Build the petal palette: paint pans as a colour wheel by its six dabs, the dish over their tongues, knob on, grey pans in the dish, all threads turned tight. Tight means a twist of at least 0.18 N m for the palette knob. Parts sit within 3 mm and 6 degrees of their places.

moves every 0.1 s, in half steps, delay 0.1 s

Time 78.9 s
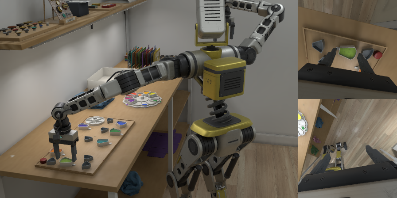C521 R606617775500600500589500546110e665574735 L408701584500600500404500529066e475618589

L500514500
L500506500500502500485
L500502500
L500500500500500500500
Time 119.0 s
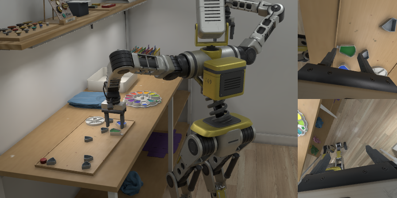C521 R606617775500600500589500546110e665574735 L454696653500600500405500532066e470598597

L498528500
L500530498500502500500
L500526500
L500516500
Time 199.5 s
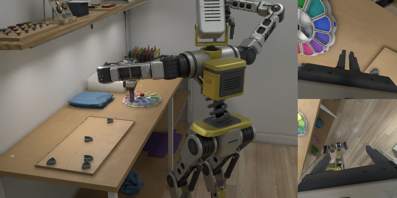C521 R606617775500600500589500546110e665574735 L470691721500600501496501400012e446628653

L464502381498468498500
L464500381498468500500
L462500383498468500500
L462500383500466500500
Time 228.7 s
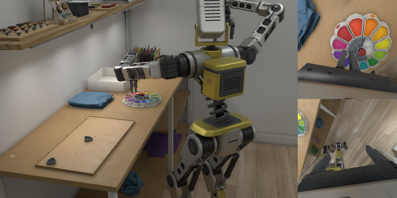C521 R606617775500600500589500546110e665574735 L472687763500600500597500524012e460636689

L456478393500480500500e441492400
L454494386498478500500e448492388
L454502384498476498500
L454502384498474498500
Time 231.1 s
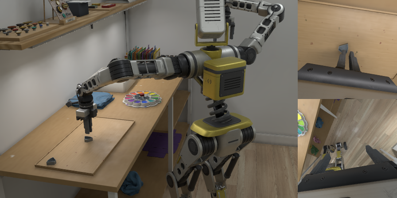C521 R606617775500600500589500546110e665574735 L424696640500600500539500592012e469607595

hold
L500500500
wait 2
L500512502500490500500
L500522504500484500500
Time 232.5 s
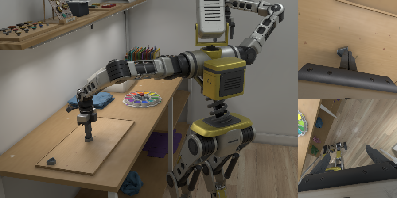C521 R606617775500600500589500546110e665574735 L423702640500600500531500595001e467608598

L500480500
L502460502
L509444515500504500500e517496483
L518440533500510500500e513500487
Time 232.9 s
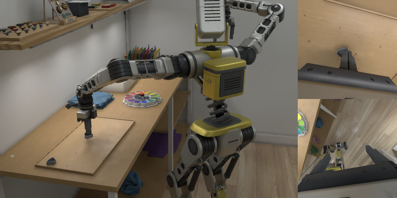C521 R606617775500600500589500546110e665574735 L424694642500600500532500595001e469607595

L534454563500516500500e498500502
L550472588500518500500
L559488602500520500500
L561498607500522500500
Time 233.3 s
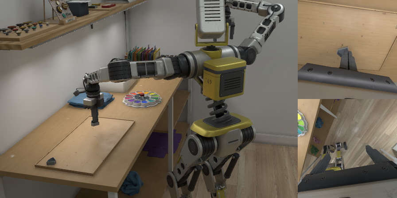C521 R606617775500600500589500546110e665574735 L432687656500600500543500591001e468607597

L561500607500524500500
L559500606500526500500
L559500606500526500500
L561500605500526498500
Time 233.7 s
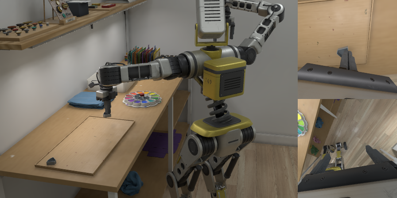C521 R606617775500600500589500546110e665574735 L447687682500600499561501579001e455618612

L561500605502528498500
L559500606502528500500
L559500606500528500500e476546613
L561500607500528500500
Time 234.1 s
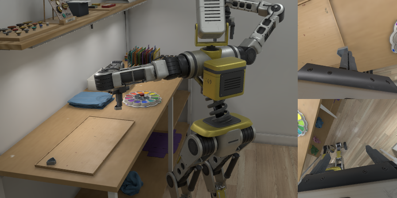C521 R606617775500600500589500546110e665574735 L458687703500600500574500567001e449627628

L561500607500528500500
L561502605500526500500
L561500605502526500500
L561500605502526500500
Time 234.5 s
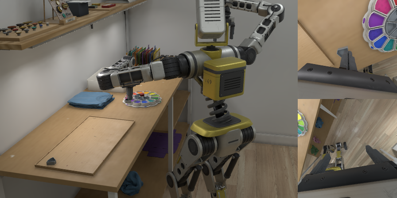C521 R606617775500600500589500546110e665574735 L471687726500600499586500550001e448635655

L561500607502526500500
L561500607500524500500e546500612
L561500605500524500500
L559500604502522500500
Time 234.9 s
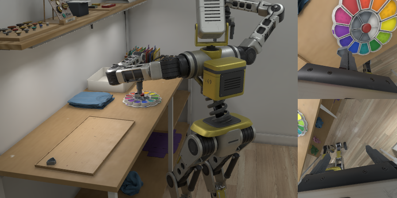C521 R606617775500600500589500546110e665574735 L486687752500600499595500531001e459638686

L553506596502518500500
L546510582502514500500
L532516556502510500500
L516520531502506500500
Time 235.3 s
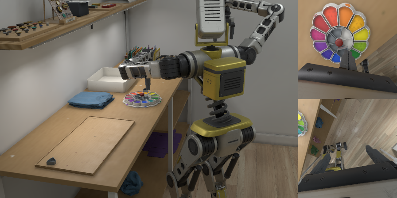C521 R606617775500600500589500546110e665574735 L496689770500600499598501520001e472637702

L505516512
hold
hold
hold
hold
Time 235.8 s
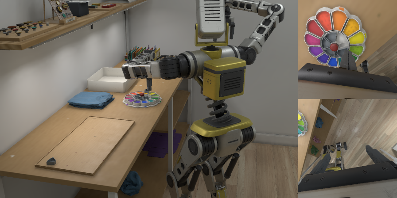C521 R606617775500600500589500546110e665574735 L497691771500600500598500519001e474638703

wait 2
L500510502500496500500
L500522504498494500500
L502528502
L500530500
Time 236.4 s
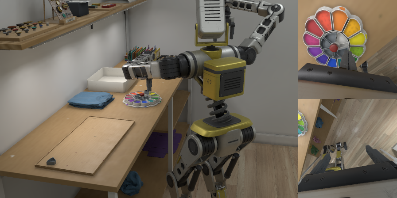C521 R606617775500600500589500546110e665574735 L497693772500600499598501521001e475639704

L500526500
L500520500
L500514500
L500512500
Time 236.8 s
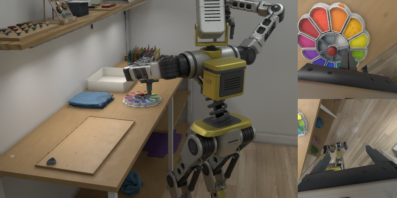C521 R606617775500600500589500546110e665574735 L497699772500600499598501522001e476642703

L500508500
hold
hold
L500502500500500500511
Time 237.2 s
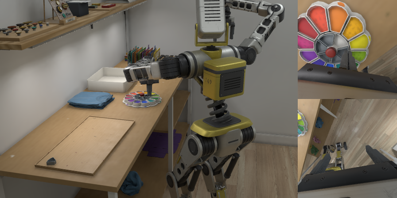C521 R606617775500600500589500546110e665574735 L497700772500600499598500522001e476642703

hold
hold
hold
L498490498500498500500
L496468494500496500500
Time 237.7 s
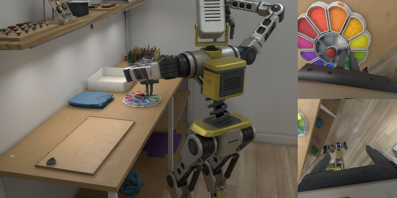C521 R606617775500600500589500546110e665574735 L497700772500600499598500522012e475642703

L484456475500490500500e467478480
L464462439500480500500
L446476410498472500500
L437490395498468500500
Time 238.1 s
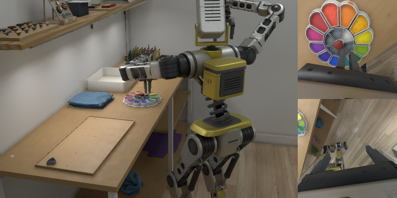C521 R606617775500600500589500546110e665574735 L491692763499600500595501532012e464640693

L434498391498464500500
L434500387498460502500
L434500387496458502500e450488386
L434500389496458502500
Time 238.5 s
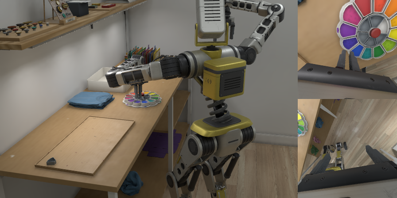C521 R606617775500600500589500546110e665574735 L479691742499600499584502554012e454640675

L434502389498456502500
L434502387498454502500
L434500389498454502500
L434500391498452502500
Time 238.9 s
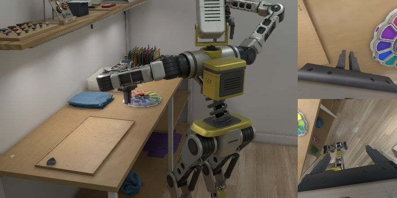C521 R606617775500600500589500546110e665574735 L463691714498600497558504581012e447634642

L434500389498452502500
L434500389498452504500
L434500389498450504500
L434500389498450504500
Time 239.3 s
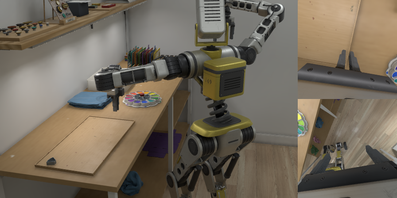C521 R606617775500600500589500546110e665574735 L448692690498600495525505597012e452622619

L434500389498450504500
L434500389498450504500e541454435
L434500391500452506500e542464441
L434500391500452506500e539464453
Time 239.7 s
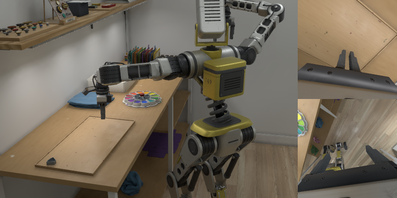C521 R606617775500600500589500546110e665574735 L434692665497600493486507599012e461612604

L434500389500452504500e535466464
L434500389498454504500e528474474
L434498389498454506500e524484478
L436500389500456506500
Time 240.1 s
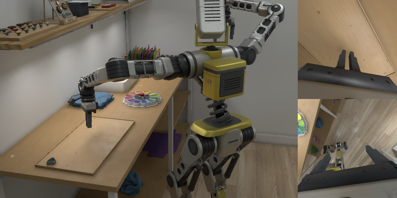C521 R606617775500600500589500546110e665574735 L421692644496600492456506589012e466607599

L436500391500458506500
L434500391500458506500
L434500391500460506500
L434504389500464506500
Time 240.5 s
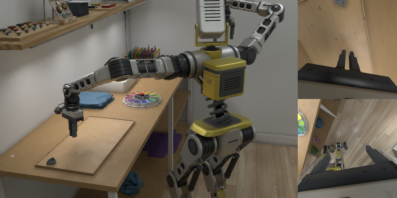C521 R606617775500600500589500546110e665574735 L405691616495599490426503567012e468606597

L437508395500468506500
L443514406500470504500
L453516424498478502500
L468516448498486502500
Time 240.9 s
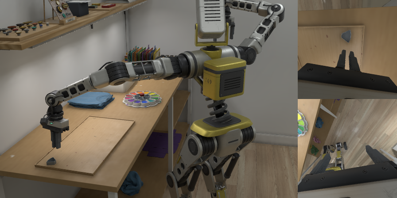C521 R606617775500600500589500546110e665574735 L392694594495599489412501547012e462614602

L480510471500492502500
L491504487500496502500
hold
L500502500
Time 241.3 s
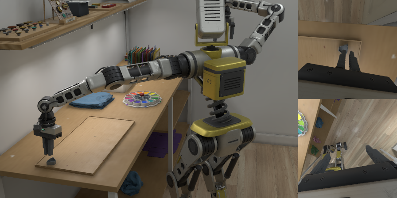C521 R606617775500600500589500546110e665574735 L389695588495599488409500542012e459617605

hold
hold
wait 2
L500512500500502500500
L500526500
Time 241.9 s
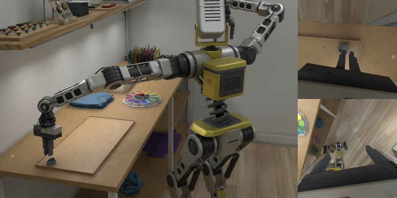C521 R606617775500600500589500546110e665574735 L389696588494599488410500543012e459617606

L498530502500502500500
L498524502
L500512502
L500504500500500500488
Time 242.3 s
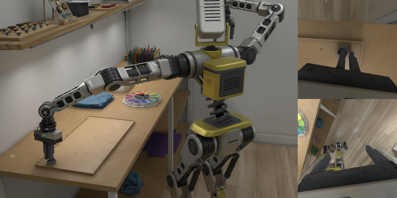C521 R606617775500600500589500546110e665574735 L389701589494599488410500544012e457619608

hold
hold
hold
L500498500
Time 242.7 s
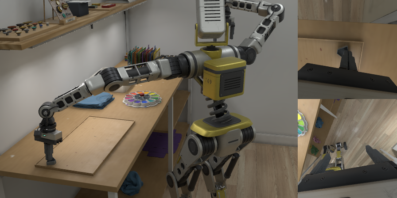C521 R606617775500600500589500546110e665574735 L389702588494599488410500544001e457619608

L500480500
L502458500
L506434506500504500500
L511420521500510500500
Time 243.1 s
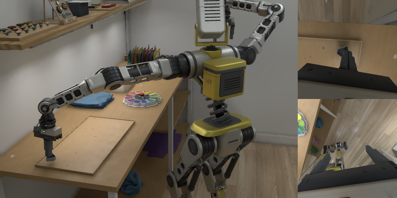C521 R606617775500600500589500546110e665574735 L389693589494599488411500545001e460615604

L527424548500514500500
L542438579500518500500
L553464600500520500500e538462469
L556488608500520500500e528480478
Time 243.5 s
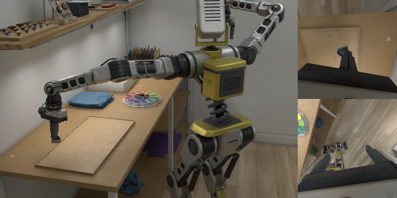C521 R606617775500600500589500546110e665574735 L397680605492599488417500556001e469605596

L558500612502520500500e515486489
L560504613502522498500
L560504613500522498500
L560502613500522498500
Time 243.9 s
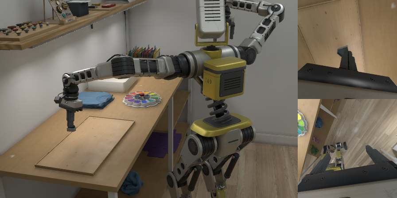C521 R606617775500600500589500546110e665574735 L408680626491599490426500567001e471603594

L560502611502524498500
L560502611502526498500
L558500610500526500500
L558500610500526500500
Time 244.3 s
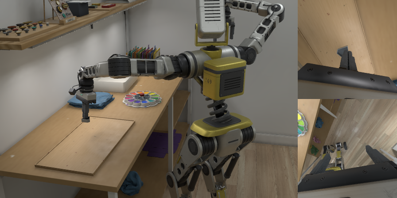C521 R606617775500600500589500546110e665574735 L423680654489599492442500581001e466605599

L558500610500526498500
L558502610500526498500
L558502610502526500500
L558500610502526500500
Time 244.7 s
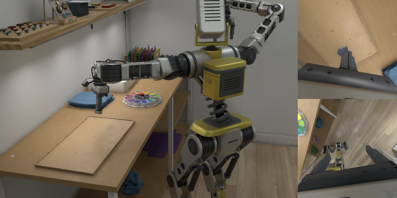C521 R606617775500600500589500546110e665574735 L434680675488599494457500590001e458612607

L558500610500526500500
L558500612500526500500
L558500612500526500500e474560610
L558500610500526500500
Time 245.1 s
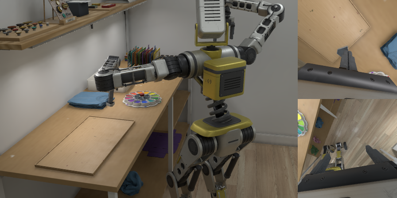C521 R606617775500600500589500546110e665574735 L447680699487599497475500597001e449627626

L558500610500526500500
L560502611502526500500
L560500613502524500500
L560500613500524500500
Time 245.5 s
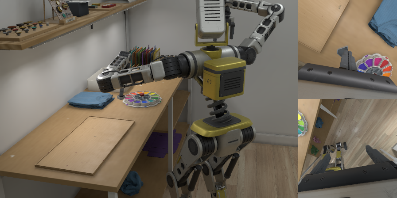C521 R606617775500600500589500546110e665574735 L461680727486599499497500600001e449638659

L560500611500524500500
L560500611502524500500e540500607
L560500611502522500500e547492602
L558500610502520500500
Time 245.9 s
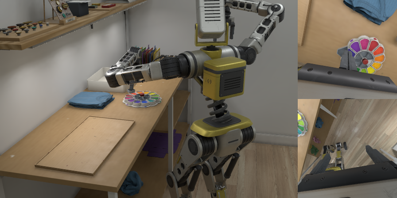C521 R606617775500600500589500546110e665574735 L472680748486599501512500599001e455640678

L558504610500520498500
L558510608500520498500
L551526594502518500500
L539542575502514500500
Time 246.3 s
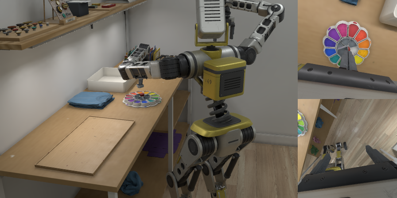C521 R606617775500600500589500546110e665574735 L486682774487599503528501596001e474637704

L521546546502508500500
L507542519502504500500
L500526504
L500510500502502500500
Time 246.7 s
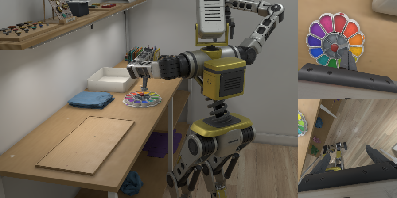C521 R606617775500600500589500546110e665574735 L489690780487599504532501595001e480639708

hold
L498502500
hold
hold
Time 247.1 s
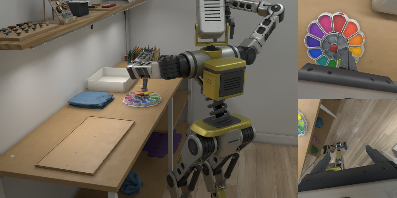C521 R606617775500600500589500546110e665574735 L489691780487599504533500594001e480640708

hold
L502510500500502500500
L502522500500504500500
L502528500
L500530500500502500500
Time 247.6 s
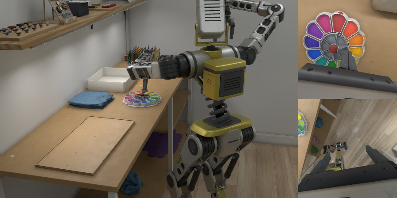C521 R606617775500600500589500546110e665574735 L489694780487599505535500594001e481641707

L500526500
L500520500
L500514500
L500510500
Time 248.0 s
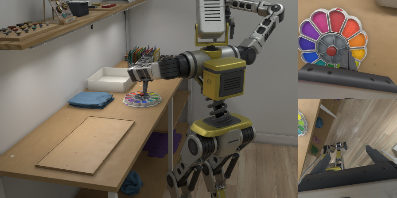C521 R606617775500600500589500546110e665574735 L489699780487599505535500594001e482643707

L500508500
hold
hold
L500502500500500500511
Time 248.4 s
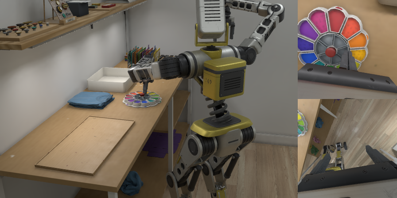C521 R606617775500600500589500546110e665574735 L489700780487599505535500594001e482644707

hold
L500504500
hold
L500498500
L500482500
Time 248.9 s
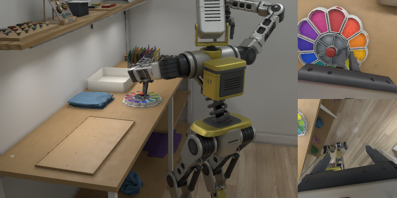C521 R606617775500600500589500546110e665574735 L489700780487599505535500594012e482644707

L500460500e490476501
L500442500498500498500
L504430498498500496500
L514412495497500492500
